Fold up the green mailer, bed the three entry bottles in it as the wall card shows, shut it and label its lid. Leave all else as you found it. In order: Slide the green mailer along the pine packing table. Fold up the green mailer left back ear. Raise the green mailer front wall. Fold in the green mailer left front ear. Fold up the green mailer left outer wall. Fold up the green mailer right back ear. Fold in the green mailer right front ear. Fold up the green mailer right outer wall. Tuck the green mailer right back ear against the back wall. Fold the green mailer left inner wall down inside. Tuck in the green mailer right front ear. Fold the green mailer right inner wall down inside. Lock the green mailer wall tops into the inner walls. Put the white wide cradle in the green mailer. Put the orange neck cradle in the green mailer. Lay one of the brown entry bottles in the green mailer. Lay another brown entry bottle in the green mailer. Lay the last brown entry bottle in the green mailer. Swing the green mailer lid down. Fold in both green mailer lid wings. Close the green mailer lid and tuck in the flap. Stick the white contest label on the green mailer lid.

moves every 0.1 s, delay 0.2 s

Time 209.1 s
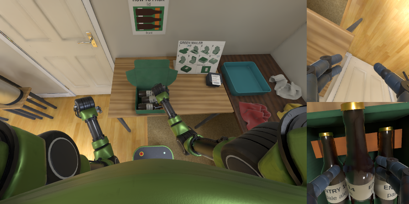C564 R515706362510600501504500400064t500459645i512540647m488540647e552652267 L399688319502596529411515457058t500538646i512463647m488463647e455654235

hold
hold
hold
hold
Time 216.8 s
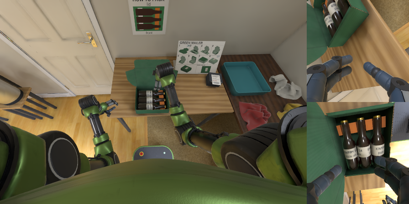C564 R508664369483599499499499400059t500461645i512538646m488537647e550648280 L435694339551566555462575445020t500519646i512482647m488482647e453655240

R495460510499502507500 L553493527500488465500
R495461510499502506500 L552490527499488464500
R496463510499501506500 L552489526498488464500
R496464511499502507500 L551487526498489464500
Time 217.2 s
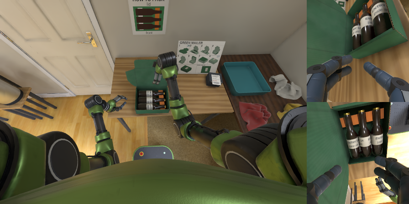C564 R505651373475597499496498400059t500461645i512538646m488537647e548644287 L452691349565542563502582443020t500519646i512482647m488482647e452655243

R497466511499502507500 L551485526497489465500
R497468512499502507500 L550483526496489465500
R497470513499502507500 L550482526495489465500
R497473515499502506500 L549481525494490465500
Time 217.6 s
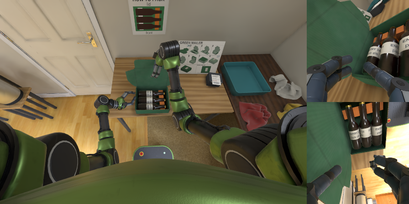C564 R503638377467594499494496400059t500461645i512538646m488537647e547640295 L471685359568515572545569443020t500519646i512482647m488482647e451655245

R497476516499502506500 L548479525493490465500
R497480518498502506500 L547477525493490465500
R497484519498502507500 L547476525492490465500
R497488521497502507500 L547476525491490466500
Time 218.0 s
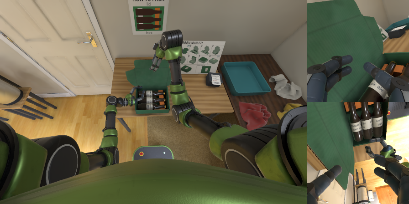C564 R501629383461592498492494400059t500461645i512538646m488537647e546634302 L486677368560494579574540446020t500519646i512482647m488482647e451654248

R498493521497502506500 L545476525490491467500
R499506516498502505500 L536481527492492474500
R499519511 L524488528494495482500
R500531505499501502500 L512494530497497491500
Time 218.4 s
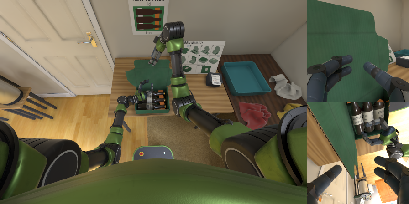C564 R500628389455589495491490401059t500461645i512538646m488537647e546630308 L499670377548484586588506452020t500519646i512482647m488482647e453654253

R501536502 L505499529499499496500
R501529499 L502501521
hold
hold
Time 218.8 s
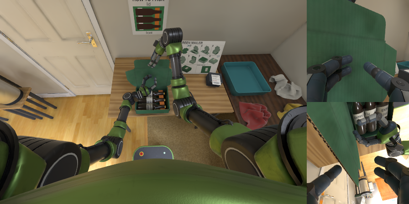C564 R499638390454588495490489401059t500461645i512538646m488537647e547633305 L501669386546482587589500454020t500519646i512482647m488482647e454652263

hold
hold
hold
hold
